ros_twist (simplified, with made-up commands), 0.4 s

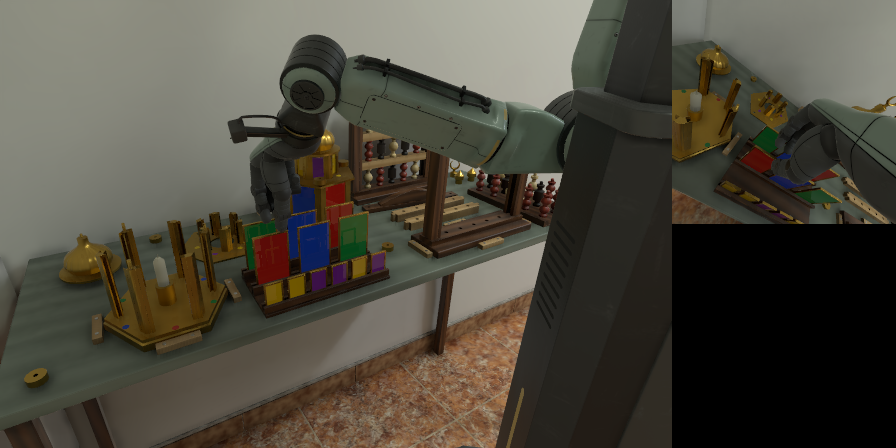R 137 463 144, 0 0 -100, 81 58 0, 19, tips 20 37 149, 31 75 150, 8 75 149, -13 48 79. Base. Camera -457 284 423, 89 12 -43, 13 -99 -1

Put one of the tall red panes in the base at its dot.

twist: {linear: {x: -0.014, y: 0.021, z: -0.065}, angular: {x: 0.00, y: 0.00, z: 0.00}}
gripper: {position: 0.019}
thumb: {thumb_x: 0.000, thumb_y: 0.000, thumb_z: 0.000}
index: {index_x: 0.000, index_y: 0.000, index_z: 0.000}
middle: {middle_x: 0.000, middle_y: 0.000, middle_z: 0.000}
ring: {ring_x: 0.000, ring_y: 0.000, ring_z: 0.000}
cmd_vel: {linear: {x: 0.000, y: 0.000}, angular: {z: 0.000}}
